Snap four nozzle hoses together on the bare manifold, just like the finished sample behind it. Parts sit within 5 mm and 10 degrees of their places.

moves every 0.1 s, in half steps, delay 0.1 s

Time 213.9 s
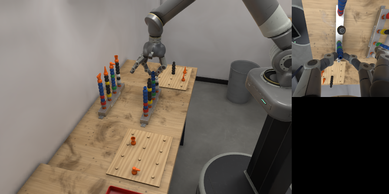C536 R503661520495600501404495528013t500480676i530608670m500517678r470608669e578535482

Rt500506498i500498501m500491497r500498502
Ri500494503r500494504
R500498500t500505498i500495503m500493497r500495503
R500500500t500502499i500501500m500498499r500499500
R500502500t500499500i500504498m500501500r500504497
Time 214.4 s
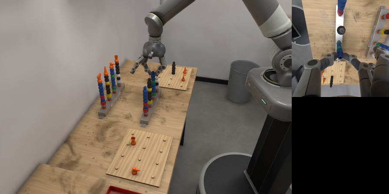C536 R503661520495600501404495528012t500480676i530604672m500516678r470604672e578535482

Rt500497500m500503500
Rt500496500m500504500
Rt500495500m500505500
Rt500493500i500509494m500507500r500509495
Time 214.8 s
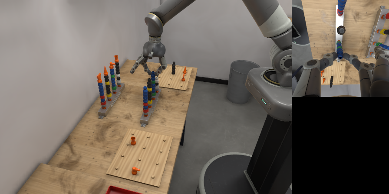C536 R503661520495600501404495528015t500479676i530607670m500518678r470607669e578535482

Rt500495500i500513491r500511493
Ri500513490r500512491
R501494498i500509492r500507494
R500474497500502500500i500506495r500505496
